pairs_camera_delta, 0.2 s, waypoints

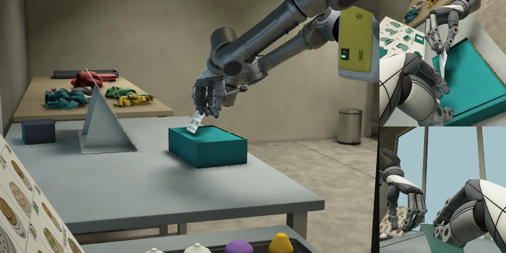R 53 -78 1670, -12 58 -81, -63 -67 -39, 0, tips 17 43 134, 25 57 135, 7 55 134, -11 51 131. L 70 -45 1540, 3 98 20, 46 16 -87, 24, tips 15 -31 134, 24 -70 135, 7 -71 135, -12 -71 131. Base. Camera 1182, 0 -98 -18

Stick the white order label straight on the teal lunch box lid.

R: position x=+4 y=+23 z=+6 rotation rx=+0.1 ry=+1.5 rz=+0.4 thumb thumb_x=-3 thumb_y=+6 thumb_z=-2 index index_x=+0 index_y=-3 index_z=-1 middle middle_x=-1 middle_y=-3 middle_z=-2 ring ring_x=+0 ring_y=+1 ring_z=+1 | L: position x=-13 y=+19 z=+32 rotation rx=+1.3 ry=+5.0 rz=-0.8 thumb thumb_x=+0 thumb_y=+0 thumb_z=+0 index index_x=+0 index_y=-1 index_z=+0 ring ring_x=+0 ring_y=-1 ring_z=+0 | base forward=+0 left=+1 turn_left=+0.0
